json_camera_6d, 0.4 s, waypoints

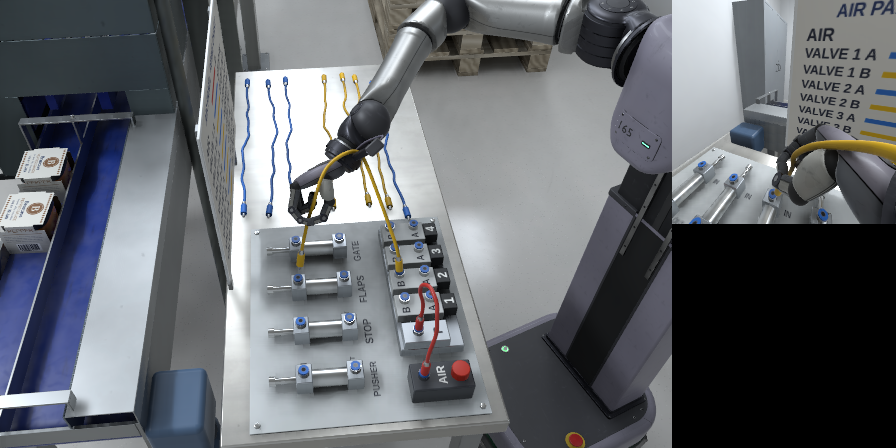R -42 4 1008, -1 100 -1, -100 -1 -9, 0, tips 12 36 91, 16 42 92, 6 38 53, -9 36 46. Base. Camera 893, -1 -69 -73
{"arm": {"position": [-0.042, 0.004, 1.008], "rotation": [0.086, -0.004, -0.996, -0.996, -0.013, -0.086], "gripper": 0.000, "thumb": [0.012, 0.036, 0.091], "index": [0.016, 0.042, 0.092], "middle": [0.006, 0.038, 0.053], "ring": [-0.009, 0.036, 0.046]}, "base": [0.000, 0.000, 0.000]}

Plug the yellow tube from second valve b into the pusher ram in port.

{"arm": {"position": [-0.040, -0.031, 1.050], "rotation": [-0.080, 0.316, -0.945, -0.995, -0.084, 0.056], "gripper": 0.000, "thumb": [0.017, 0.051, 0.081], "index": [0.020, 0.028, 0.081], "middle": [0.006, 0.038, 0.053], "ring": [-0.009, 0.036, 0.046]}, "base": [0.000, 0.000, 0.000]}
